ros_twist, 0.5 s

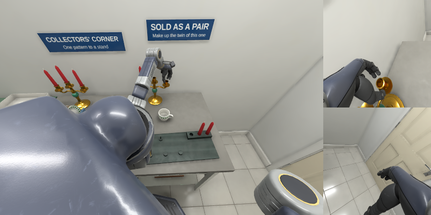R 398 -338 192, 0 0 -100, 100 0 0, 96, tips 15 -12 123, 21 106 124, 4 106 125, -13 107 122, -28 104 102. L 517 637 205, 0 0 -100, -93 -36 0, 40, tips 15 -19 124, 24 -74 125, 6 -75 125, -10 -40 66, -21 -39 59. Base. Head 55 46. Camera 80 69 665, 39 57 -72, 82 -57 0

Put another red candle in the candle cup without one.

right_twist: {linear: {x: 0.000, y: 0.000, z: 0.000}, angular: {x: 0.00, y: 0.00, z: 0.00}}
right_gripper: {position: 0.096}
right_thumb: {thumb_x: 0.000, thumb_y: 0.000, thumb_z: 0.000}
right_index: {index_x: 0.000, index_y: 0.000, index_z: 0.000}
right_middle: {middle_x: 0.000, middle_y: 0.000, middle_z: 0.000}
right_ring: {ring_x: 0.000, ring_y: 0.000, ring_z: 0.000}
right_little: {little_x: 0.000, little_y: 0.000, little_z: 0.000}
left_twist: {linear: {x: -0.025, y: -0.193, z: 0.069}, angular: {x: 0.00, y: 0.00, z: 0.16}}
left_gripper: {position: 0.040}
left_thumb: {thumb_x: 0.000, thumb_y: 0.000, thumb_z: 0.000}
left_index: {index_x: 0.000, index_y: 0.000, index_z: 0.000}
left_middle: {middle_x: 0.000, middle_y: 0.000, middle_z: 0.000}
left_ring: {ring_x: 0.000, ring_y: 0.000, ring_z: 0.000}
left_little: {little_x: 0.000, little_y: 0.000, little_z: 0.000}
cmd_vel: {linear: {x: 0.000, y: 0.000}, angular: {z: 0.000}}
head: {pan: 0.00, tilt: 0.00}
